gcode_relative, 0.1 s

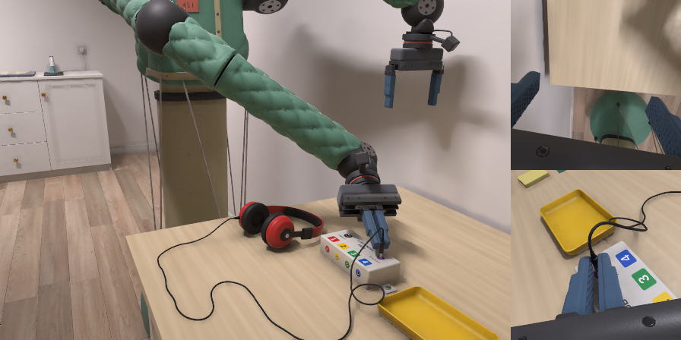R 979 160 68, 86 -23 -46, -26 -97 0, 7. L 727 386 274, 0 0 -100, 0 -100 0, 110. Camera 1560 -258 422, -91 28 -31, 30 95 0

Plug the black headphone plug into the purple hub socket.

T1 G91 G1 X-0.1 Y0.0 Z-1.7 A0.0 B0.0 C0.0 S0.0
